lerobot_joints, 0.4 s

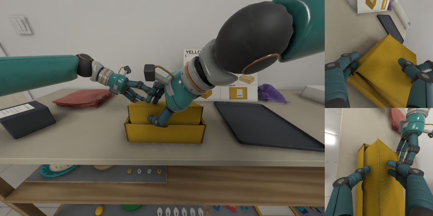R joints 85 50 -89 119 30 -43 106, 470 28 913, 50 56 -66, 81 -3 59, 38, tips 0 -28 146, 12 26 147, -12 28 147. L joints 62 33 -35 55 110 -70 60, 590 56 896, 3 -86 -50, -66 -39 64, 91, tips 0 54 146, 12 -53 147, -12 -55 147. Torso joints 477. Base. Head 0 28. Camera 199 0 1058, 88 0 -47, 0 -100 0
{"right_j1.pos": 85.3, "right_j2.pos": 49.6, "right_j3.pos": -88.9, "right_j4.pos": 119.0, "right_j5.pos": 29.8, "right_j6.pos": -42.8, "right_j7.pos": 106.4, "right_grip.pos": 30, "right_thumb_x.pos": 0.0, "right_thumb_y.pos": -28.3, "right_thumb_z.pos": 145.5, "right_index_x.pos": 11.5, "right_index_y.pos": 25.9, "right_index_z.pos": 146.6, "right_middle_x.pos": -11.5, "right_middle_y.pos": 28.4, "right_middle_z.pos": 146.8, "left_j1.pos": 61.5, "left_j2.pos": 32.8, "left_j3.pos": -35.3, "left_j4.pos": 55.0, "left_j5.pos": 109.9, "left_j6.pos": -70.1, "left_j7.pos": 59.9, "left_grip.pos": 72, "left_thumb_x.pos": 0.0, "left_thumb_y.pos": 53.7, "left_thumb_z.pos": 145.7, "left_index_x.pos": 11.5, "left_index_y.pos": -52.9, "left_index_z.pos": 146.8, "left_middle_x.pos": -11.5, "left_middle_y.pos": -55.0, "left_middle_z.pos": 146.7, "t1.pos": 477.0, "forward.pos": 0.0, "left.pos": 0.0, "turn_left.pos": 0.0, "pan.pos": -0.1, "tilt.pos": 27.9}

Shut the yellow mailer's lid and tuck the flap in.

{"right_j1.pos": 79.7, "right_j2.pos": 48.6, "right_j3.pos": -87.4, "right_j4.pos": 121.0, "right_j5.pos": 17.5, "right_j6.pos": -47.2, "right_j7.pos": 108.4, "right_grip.pos": 15, "right_thumb_x.pos": 0.0, "right_thumb_y.pos": -23.1, "right_thumb_z.pos": 144.5, "right_index_x.pos": 11.5, "right_index_y.pos": 22.3, "right_index_z.pos": 145.6, "right_middle_x.pos": -11.5, "right_middle_y.pos": 22.8, "right_middle_z.pos": 145.6, "left_j1.pos": 61.4, "left_j2.pos": 32.8, "left_j3.pos": -35.3, "left_j4.pos": 55.2, "left_j5.pos": 110.0, "left_j6.pos": -70.1, "left_j7.pos": 60.2, "left_grip.pos": 70, "left_thumb_x.pos": 0.0, "left_thumb_y.pos": 53.6, "left_thumb_z.pos": 145.6, "left_index_x.pos": 11.5, "left_index_y.pos": -53.2, "left_index_z.pos": 146.8, "left_middle_x.pos": -11.5, "left_middle_y.pos": -50.0, "left_middle_z.pos": 146.7, "t1.pos": 476.9, "forward.pos": 0.2, "left.pos": 0.1, "turn_left.pos": 0.0, "pan.pos": -0.1, "tilt.pos": 27.9}
